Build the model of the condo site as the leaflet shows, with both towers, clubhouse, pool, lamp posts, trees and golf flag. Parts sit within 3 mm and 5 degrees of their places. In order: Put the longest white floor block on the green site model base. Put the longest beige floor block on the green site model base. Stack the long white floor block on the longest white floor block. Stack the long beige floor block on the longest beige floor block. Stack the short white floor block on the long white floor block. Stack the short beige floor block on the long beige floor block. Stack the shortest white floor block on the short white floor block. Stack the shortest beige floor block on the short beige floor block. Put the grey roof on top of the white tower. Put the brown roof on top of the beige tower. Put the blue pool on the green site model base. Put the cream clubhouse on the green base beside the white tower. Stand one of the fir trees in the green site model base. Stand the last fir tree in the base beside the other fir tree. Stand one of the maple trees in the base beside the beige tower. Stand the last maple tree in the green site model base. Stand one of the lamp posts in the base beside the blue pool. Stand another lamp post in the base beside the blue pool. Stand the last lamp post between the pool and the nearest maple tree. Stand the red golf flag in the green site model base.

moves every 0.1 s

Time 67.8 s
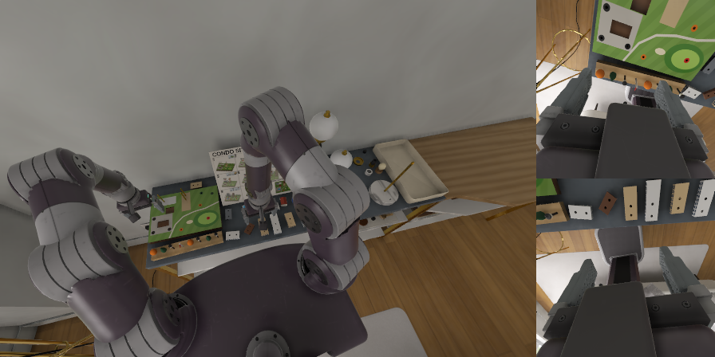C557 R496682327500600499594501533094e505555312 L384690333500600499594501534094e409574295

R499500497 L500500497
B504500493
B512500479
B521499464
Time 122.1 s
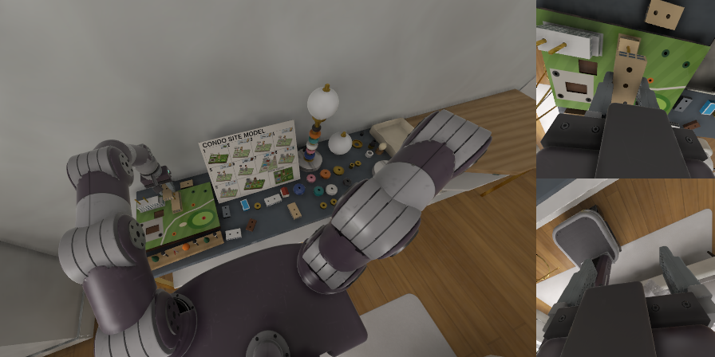C556 R576684314500600500600500508094e570557308 L396685361500600500594500534035e418582314

hold
L500502499500500501500
L500505499
L500505499
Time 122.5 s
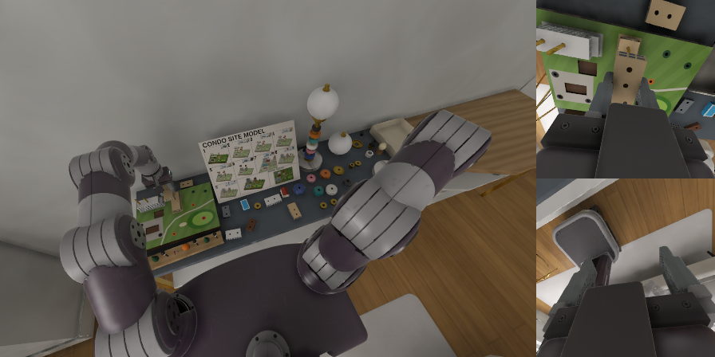C556 R576684314500600500600500508094e570557308 L396687361500600499594501534035e418583314

L500504499500501500500
L500504499
L500504499
L500506499
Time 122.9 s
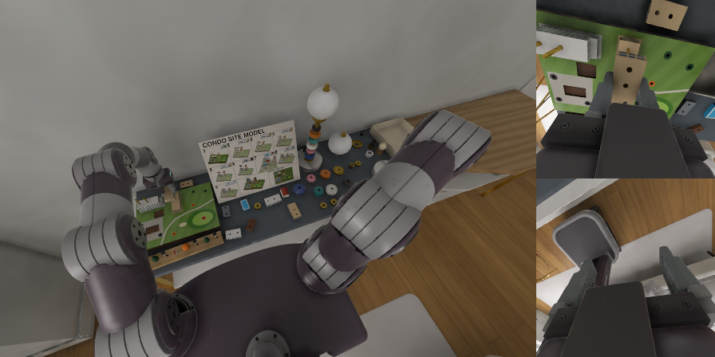C556 R576684314500600500600500508094e570557308 L396689362500600499594501534035e418585315

L500509499
L500517499
L500523499
L500526499
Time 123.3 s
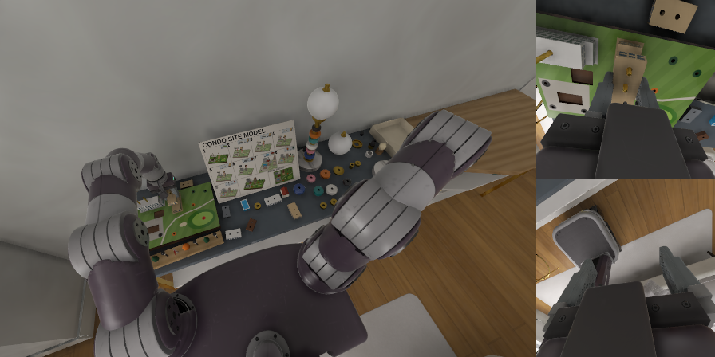C556 R576684314500600500600500508094e570557308 L396697361500600499594501534035e417590316

L500524500
L500516499
L500507499
L500502499
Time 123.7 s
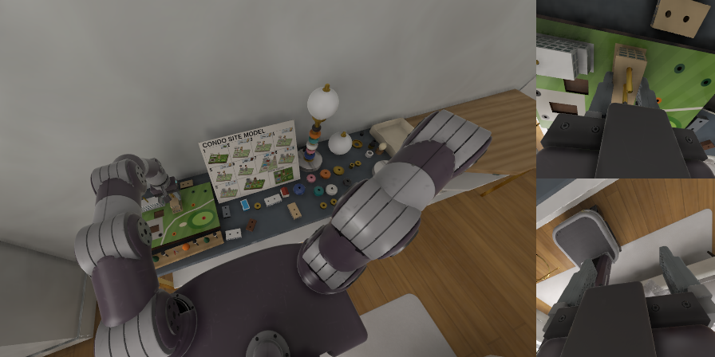C556 R576684314500600500600500508094e570557308 L396703361500600499594501534035e417597317

hold
hold
L500500499500500500510
L500500499500500500507
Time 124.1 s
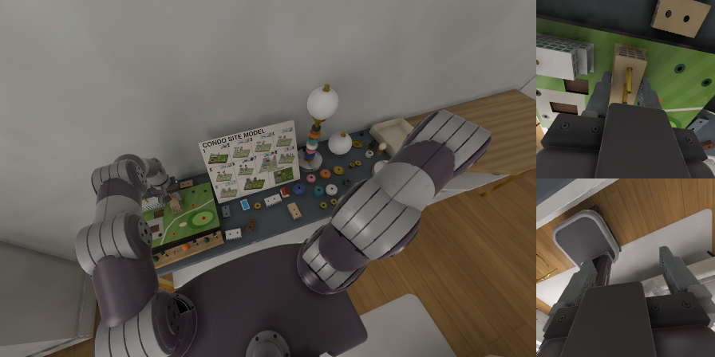C556 R576684314500600500600500508094e570557309 L396704361499600499594501533046e417597317

hold
hold
L500499499
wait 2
L500491499
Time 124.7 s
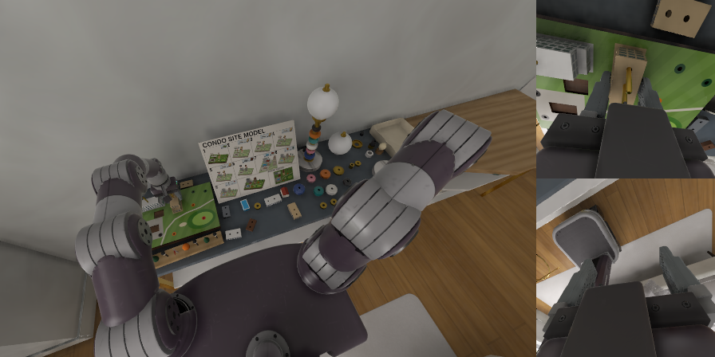C556 R576684314500600500600500508094e570557308 L396704361499600499594501533042e417597317

L500480499
L501467499
L506458499500502500500
L522460500500508500500
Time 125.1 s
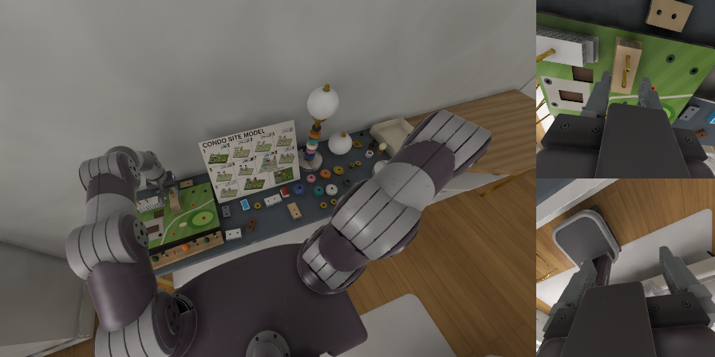C556 R576684314500600500600500508094e570557308 L397691362499600499595501532042e418586315

L539469501500515500500
L553487501500521500500
L561503501499524500500
L563511501499525499500
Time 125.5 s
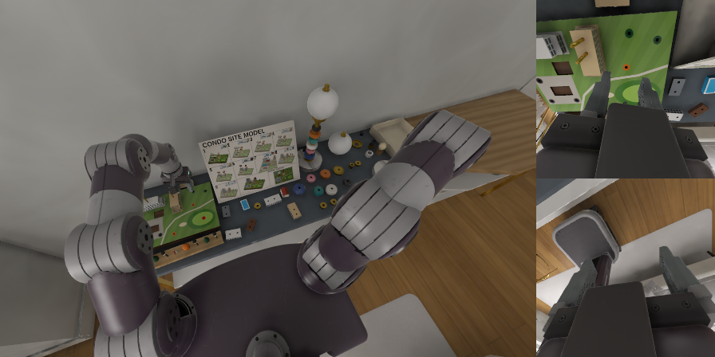C556 R576684314500600500600500508094e570557309 L418685363498600500600502505042e431577316

L563512501500525499500
L563512501500525499500
L564513501500525499500
L564513501500525499500
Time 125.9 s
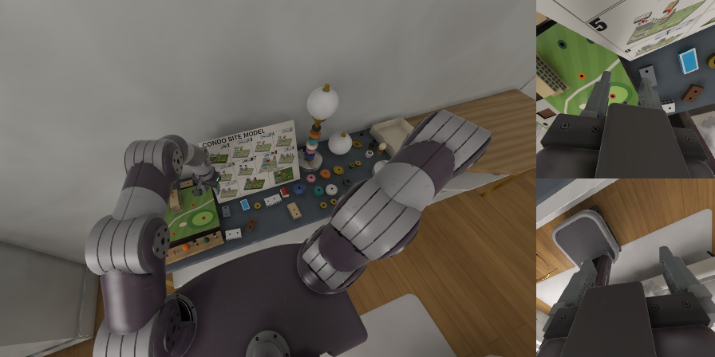C556 R576684314500600500600500508094e570557308 L445690364499600500595501468042e447580318

L563512501500525499500
L563512501500524499500
L563513501501524499500
L563513501501525499500
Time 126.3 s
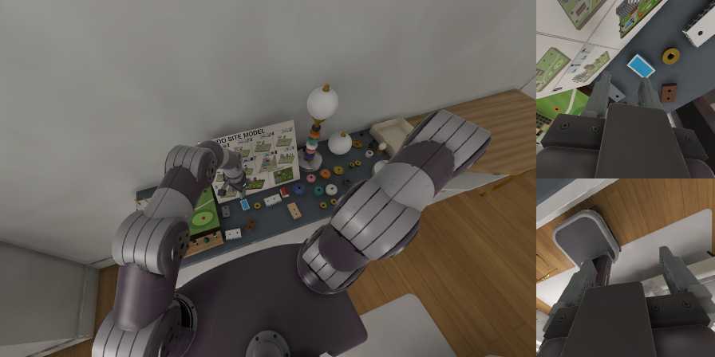C556 R576684314500600500600500508094e570557308 L472696365499600500577501436042e463586319

L564512501500525499500
L563512501500525499500
L560512501500524499500
L548510500500519499500
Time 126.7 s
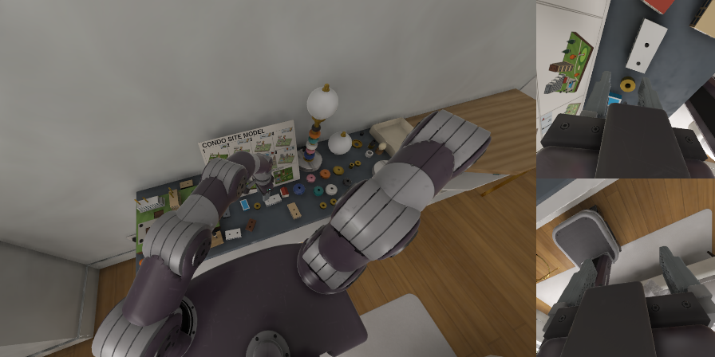C556 R576684314500600500600500508094e569557308 L498701366499600500549500413042e478598318

L532506500501513499500
L516503500501507499500
L505501499
hold
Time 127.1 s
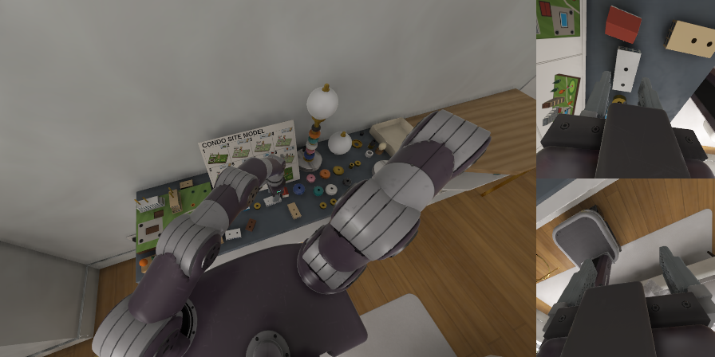C556 R576684314500600500600500508094e569557308 L507703366499600500538500407042e483603317

hold
hold
hold
L499499500
hold
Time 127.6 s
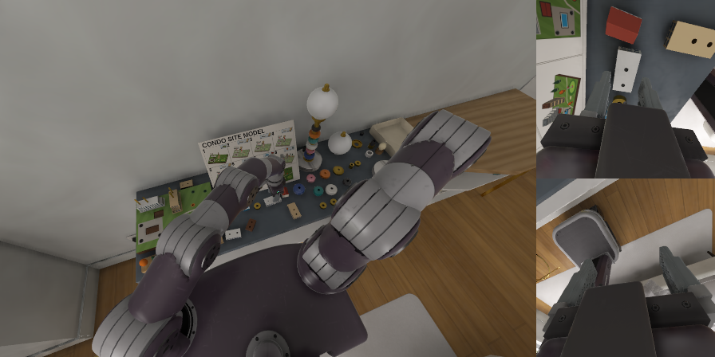C556 R576684314500600500600500508094e569557308 L507703367500600500538500407042e483603317

L499499499
hold
hold
L498507498500500499500
L496516497
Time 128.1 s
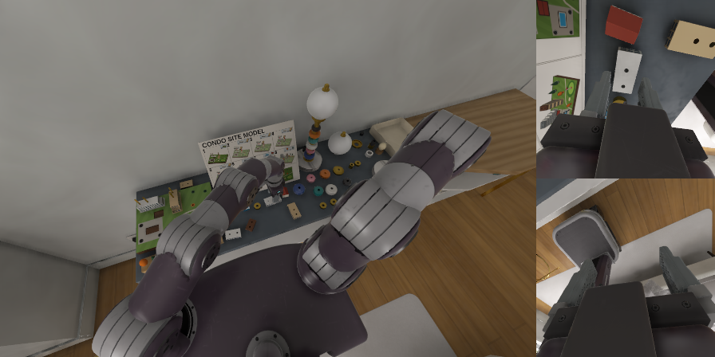C556 R576684314500600500600500508094e569557308 L506706366500600500538500407042e482604317

L497519497
L499517499500499500500
L500514499
L499510499
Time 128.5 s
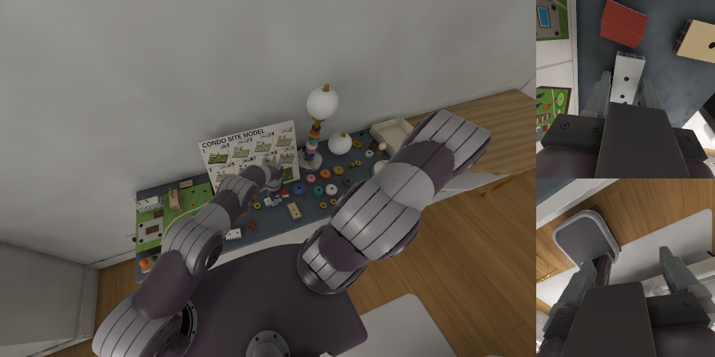C556 R576684314500600500600500508094e569557308 L506713366500600500539500408042e482611317

L499506499
L500503499
L500501498
hold
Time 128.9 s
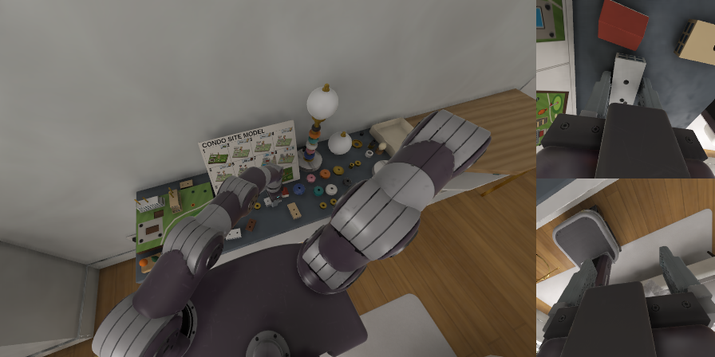C556 R576684314500600500600500508094e569557308 L506714366500600500539500408042e482613317

L499499499
hold
L500499499500500500460
L500499499500500500460
L499499499500500500465
L499499499
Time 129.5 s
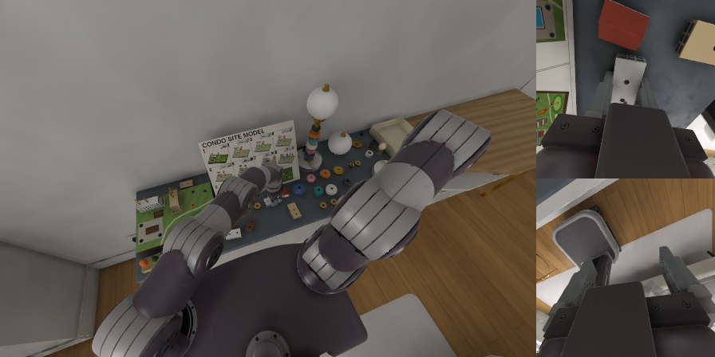C556 R576684314500600500600500508094e569557308 L506714366500600500539500408035e482614317

L499498499
L500493499
L499486499
L496475498
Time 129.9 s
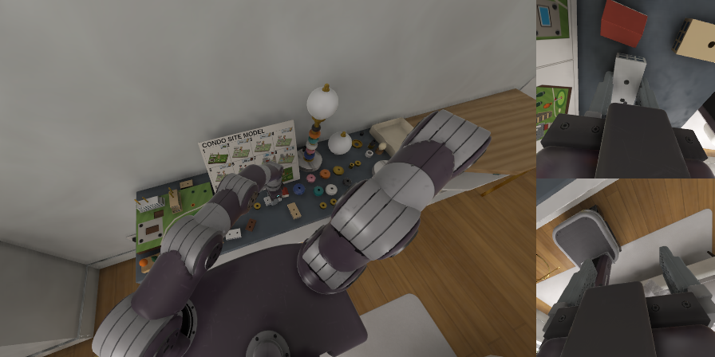C556 R576684314500600500600500508094e569557308 L506711366500600500539500408035e482611317

L490467498
L471470497
L450478496500501500500
L440484495
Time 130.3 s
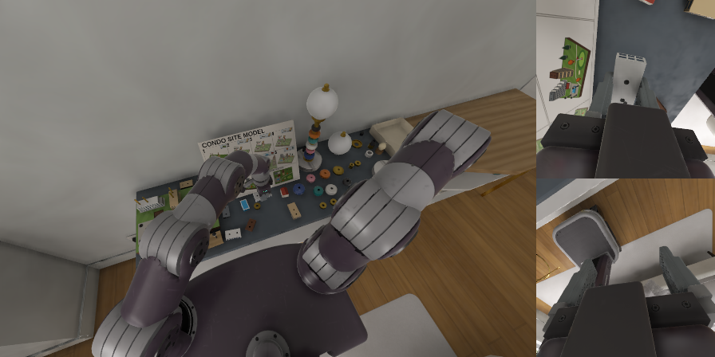C556 R576684314500600500600500508094e569557308 L491700365501600501538500407035e475595318

L437488495
L437489495
L437489495
L437489494500501501500
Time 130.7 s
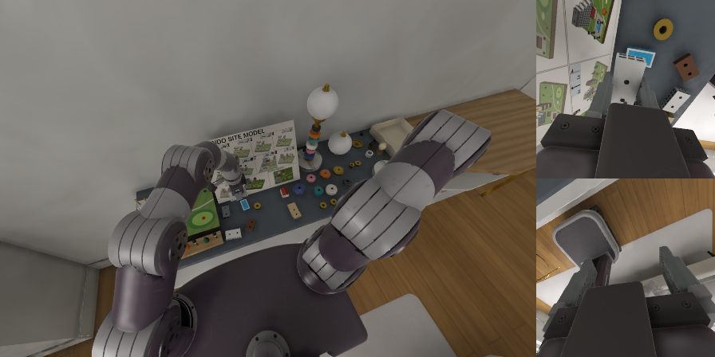C556 R576684314500600500600500508094e570557308 L465695363501600501538500407035e460585319

L437489494
L437489495
L437489495500501501500
L437490494
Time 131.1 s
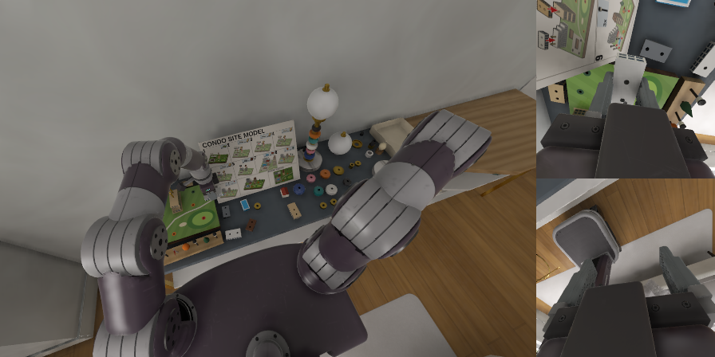C556 R576684314500600500600500508094e570557309 L439690361501600501536500407035e444579317

L437489495
L436489495
L436489495499501501500
L437491495
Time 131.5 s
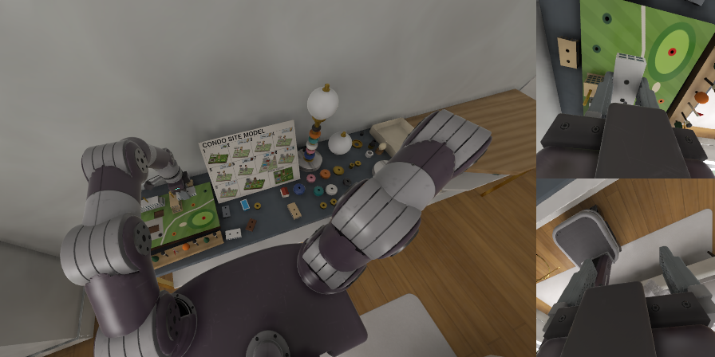C556 R576684314500600500600500508094e570557309 L412686359502600500535499406035e428577314

L437494494
L436496495
L436498495501501502500
L436499495
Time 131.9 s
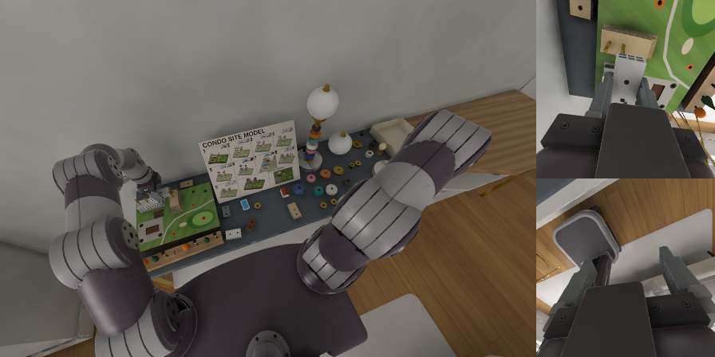C556 R576684314500600500600500508094e571557309 L385685357501600500534500406035e413582311

L439499494
L452499495500500501500
L467500497
L483500498
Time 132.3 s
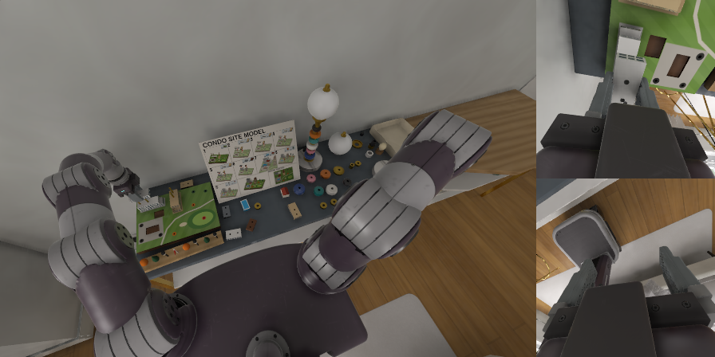C556 R577684314500600500600500508094e571557309 L368685355501600500534500406035e403590309

hold
hold
hold
hold
hold
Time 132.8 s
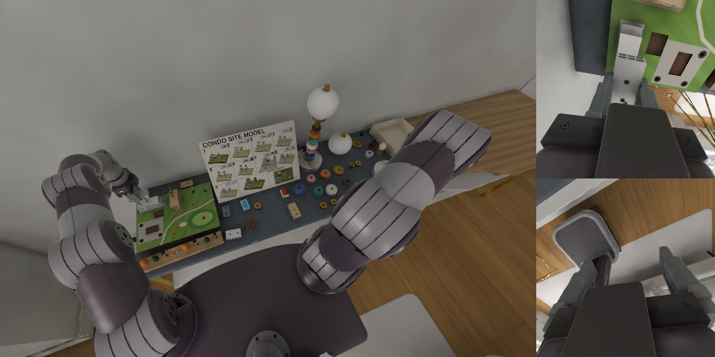C556 R576684314500600500600500508094e570557309 L367685355500600500534500406035e402590309

L500501500500501499500
L500504501499501498500
L500505501
L500505499
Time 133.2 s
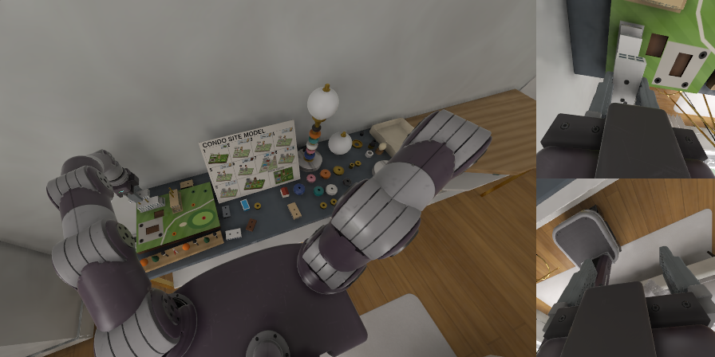C556 R576684314500600500600500508094e571557308 L367687356502600499533498406035e402593309

L500504499
L500504499
L500506499
L500508499501500500500
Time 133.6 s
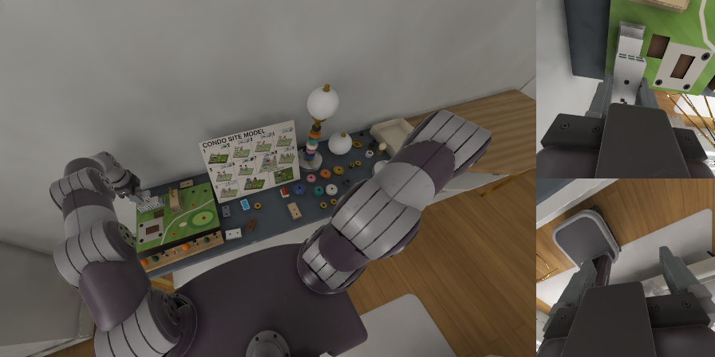C556 R576684314500600500600500508094e570557309 L367689356502600499533499406035e401595310

L500512500
L500515500
L500516500
L500515500
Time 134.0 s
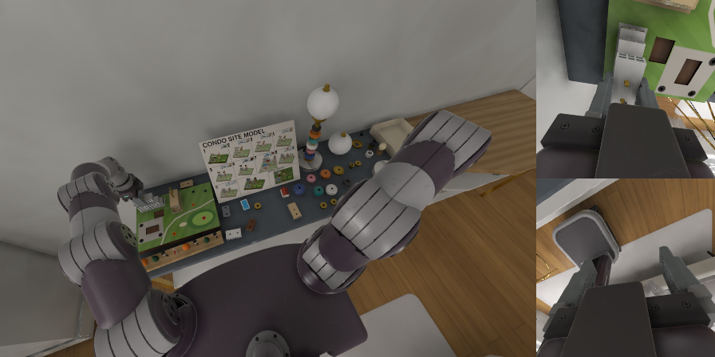C556 R576684314500600500600500508094e570557309 L367696356502600500534499406035e401600310

L500510500
L500505499
hold
hold
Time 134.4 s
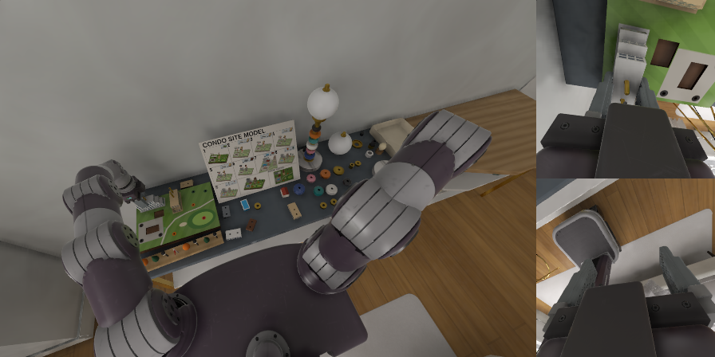C556 R576684314500600500600500508094e570557309 L367699356502600500534499406035e401603310

L500500500500500500510
L500500500500500500507
hold
hold
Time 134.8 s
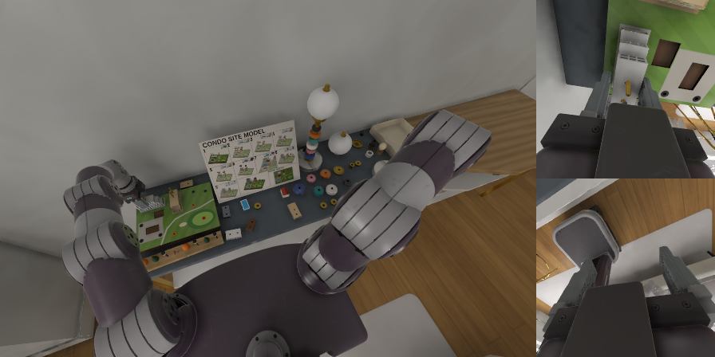C556 R577684314500600500600500508094e571557308 L367699356502600500534499406042e401603310

L501499498
hold
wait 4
L501499499
hold
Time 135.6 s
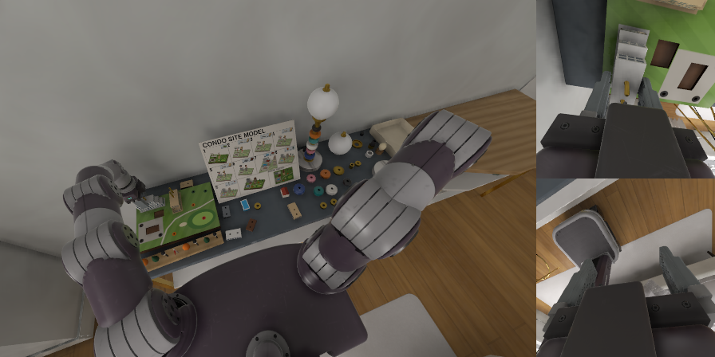C556 R576684314500600500600500508094e571557308 L367699356502600500534499406042e401603310

hold
hold
L500490499
L502481499500501500500
L514476498500504500500
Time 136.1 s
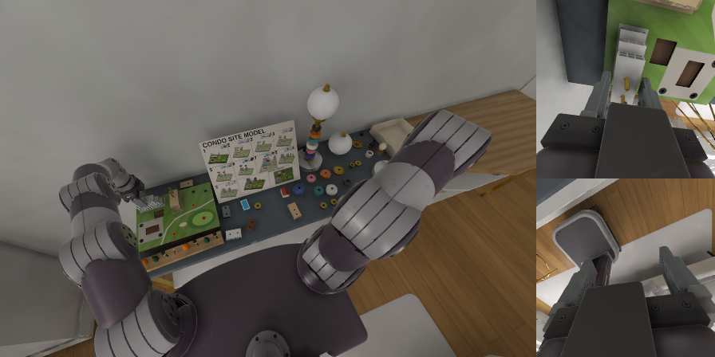C556 R577684314500600500600500508094e571557308 L368695356502600500533499406042e401599310

L529476497500507500500
L544480497500511500500
L555486496500514500500
L560491496499516500500
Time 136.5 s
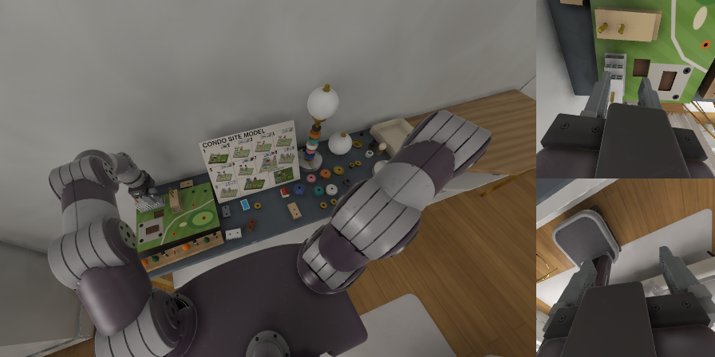C556 R577684314500600500600500508094e570557308 L385687355501600500518500402042e411584310

L561495496499516499500
L561500496500516499500
L560504496500516499500
L560507495500516499500
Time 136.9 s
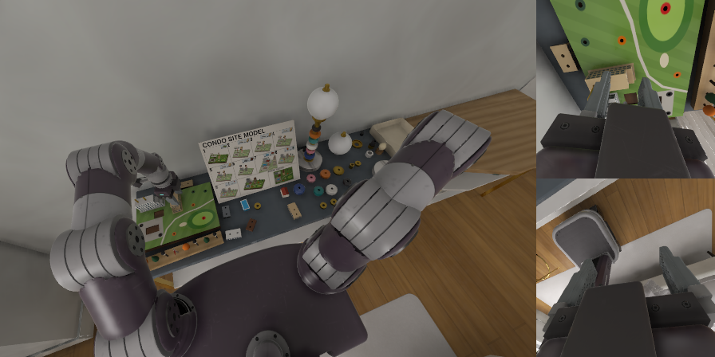C556 R576684314500600500600500508094e570557308 L410687354501600499494499400042e425576312

L561508495500516499500
L561507496500516500500
L560507496500516500500
L560508495500516499500
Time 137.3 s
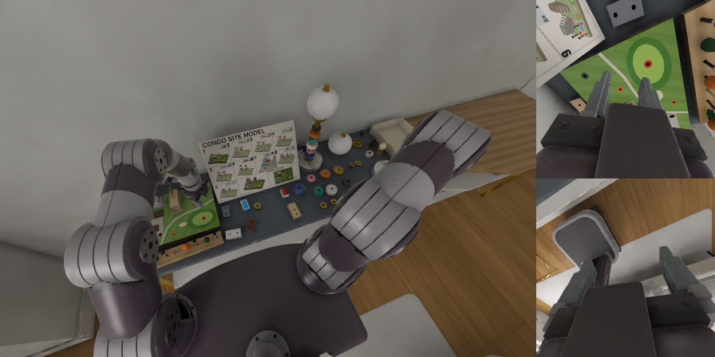C556 R576684314500600500600500508094e570557308 L436690352500600499471499404042e441575314

L560508495500516499500
L561507495500516499500
L561507496500516499500
L560507496500516499500
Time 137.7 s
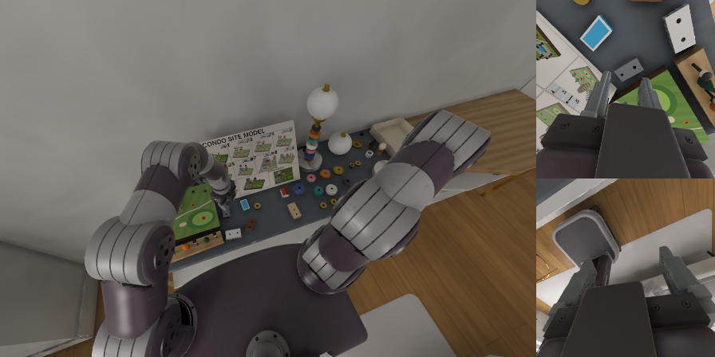C556 R576684314500600500600500508094e570557308 L462694351499600499449499414042e457577315

L560507495501516499500
L560508495501516499500
L561507496500516499500
L561507496500516499500
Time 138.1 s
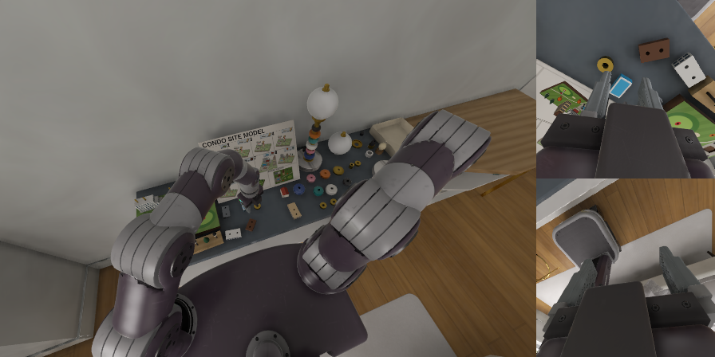C556 R576684314500600500600500508094e570557308 L487697350499600499430499429042e474582313

L561507496500516499500
L560507495500516498500
L560507495501516498500
L560507496501515499500
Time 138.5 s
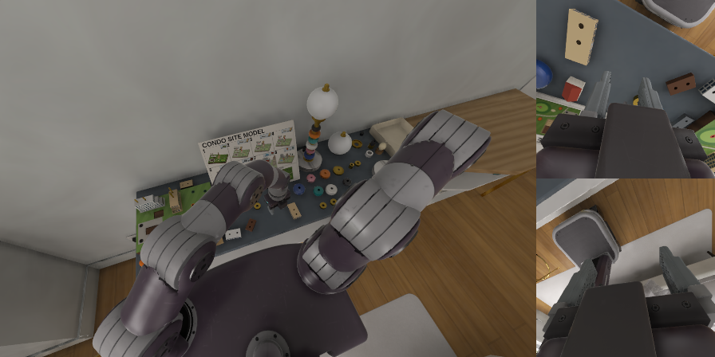C556 R576684314500600500600500508094e569557308 L513700348499600499415499447042e488591309

L557507496500515499500
L545506496500512499500
L530504497501508499500
L515501498
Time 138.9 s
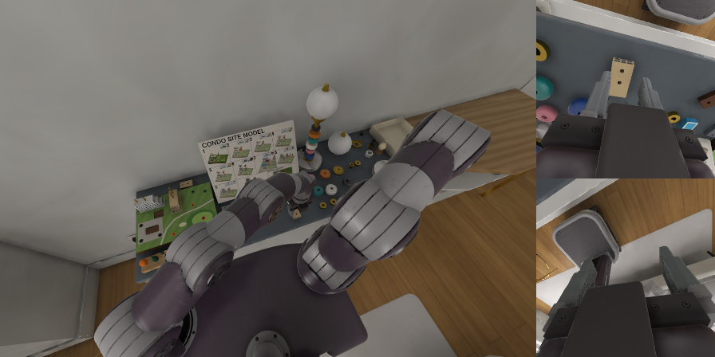C556 R576684314500600500600500508094e569557308 L532703347499600500407499463042e497601306

L505500499500501499500
hold
hold
hold
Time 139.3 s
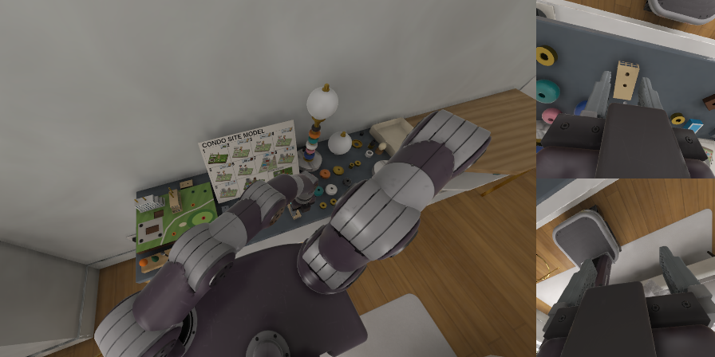C556 R576684314500600500600500508094e569557308 L534703347500600499407499463042e498602306

hold
L498500499
hold
L499499500
hold
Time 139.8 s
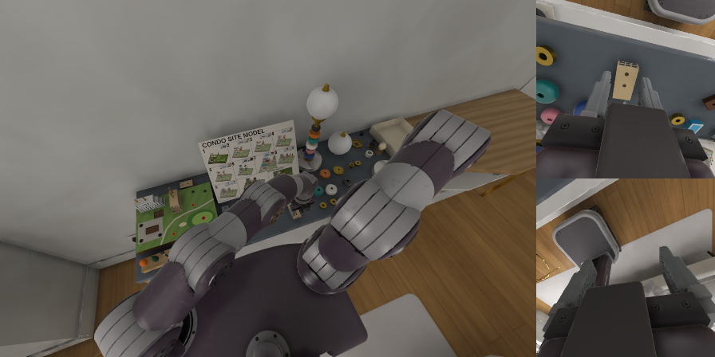C556 R576684314500600500600500508094e569557308 L533703347500600499407500463042e498603306

hold
hold
L497508499
L496517499
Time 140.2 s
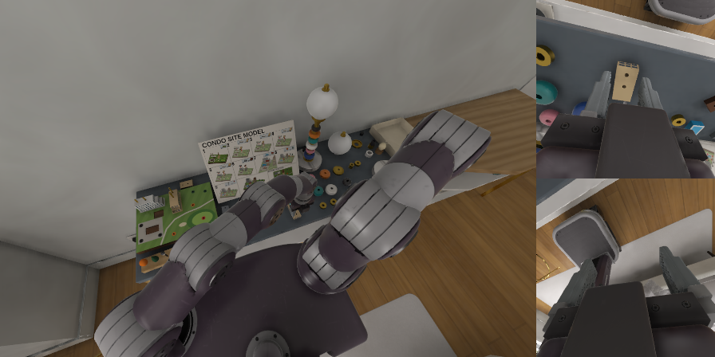C556 R576684314500600500600500508094e569557309 L533706347500600499407499463042e498604306

L497519499
L498517499501499499500
L499514499
L500510499
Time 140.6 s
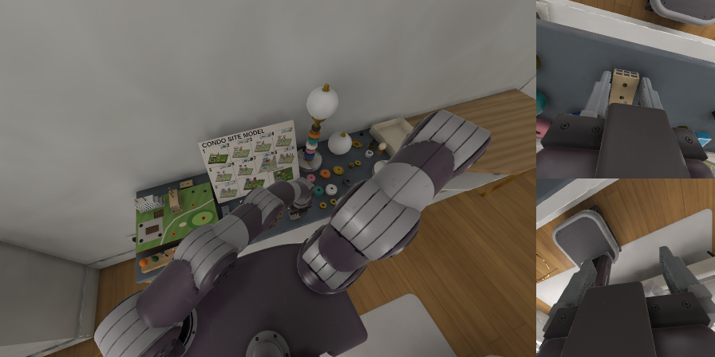C556 R576684314500600500600500508094e569557308 L532713347500600500407500463042e498610306

L499506499
L499503499
hold
hold
hold
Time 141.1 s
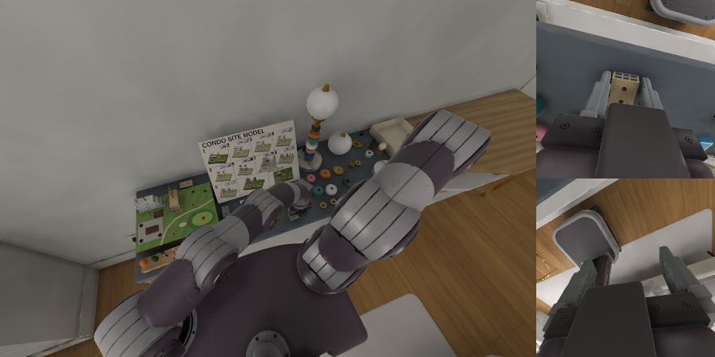C556 R576684314500600500600500508094e569557308 L532715347500600500407500463042e498612306

L500499499500500500460
L500499499500500500460
L499499499500500500465
hold
L499496500
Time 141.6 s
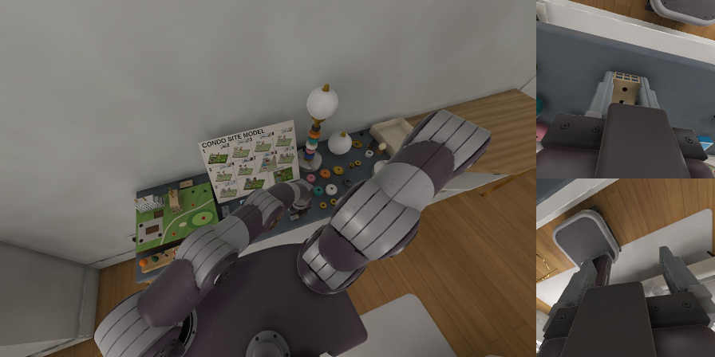C556 R576684314500600500600500508094e569557308 L532714347500600500407500463036e498612306

L499491499
L498481499500499500500
L495470500500497500500
L480468503500488500500
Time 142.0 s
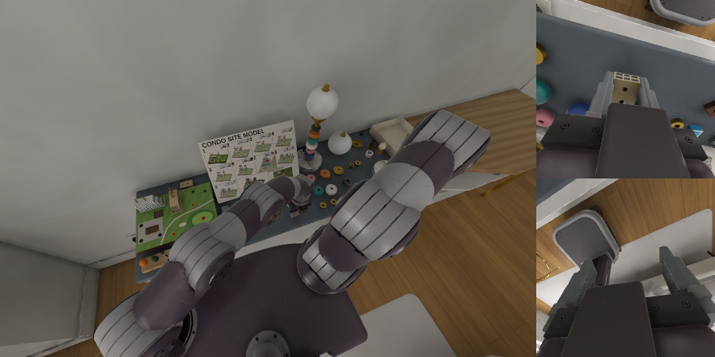C556 R576684314500600500600500508094e569557308 L531705348501600501409501459036e497604306

L459476506500475500500
L443484508499465500500
L438489509499461501500
L437491509499461501500
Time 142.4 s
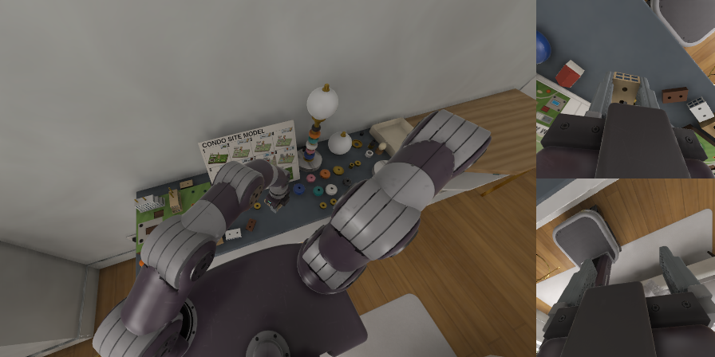C556 R576684314500600500600500508094e570557308 L508699351501600500441501419036e486590310

L437492509500461501500
L437492509500460501500
L437491509499460501500
L436491509499460500500
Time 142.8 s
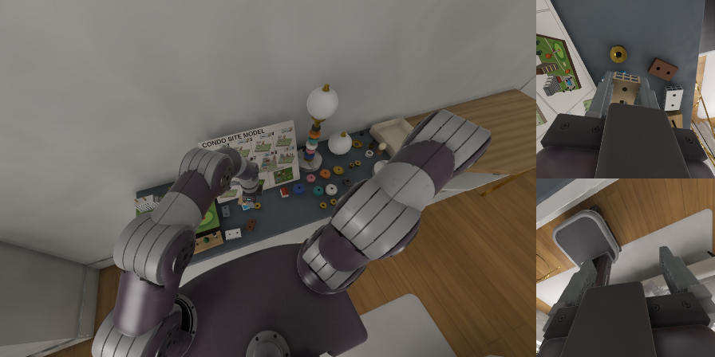C556 R576684314500600500600500508094e570557309 L481695355501600500496500400036e471583314

L436492509500461500500
L437492509500461501500
L437491509500460501500
L437491510500460501500
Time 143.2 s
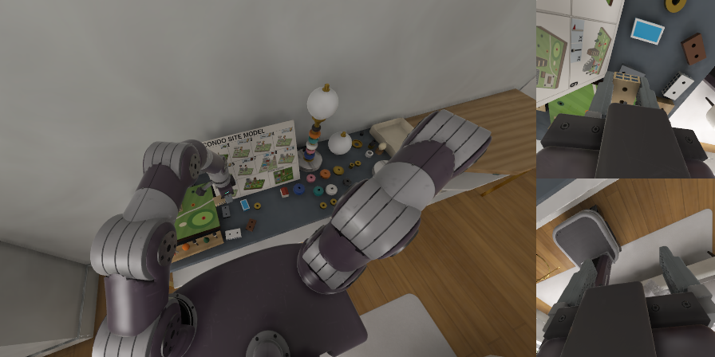C556 R576684314500600500600500508094e570557309 L455692359501600500552500415036e454579317

L437491510500460501500
L437491509500460501500
L436492509500460500500
L436492509500461500500
